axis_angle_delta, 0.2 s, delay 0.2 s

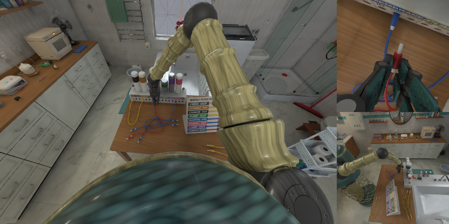R 812 -137 917, -4 0 -100, -35 -94 1, 12. Base. Head -18 52. Camera 122 -24 1660, 59 -19 -79, -31 -95 0

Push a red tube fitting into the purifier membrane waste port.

position: 2.5 -2.0 -6.3; rotation: -0.10 -0.22 -0.97 2.0; gripper: 0.0
base: 0.0 0.0 0.0
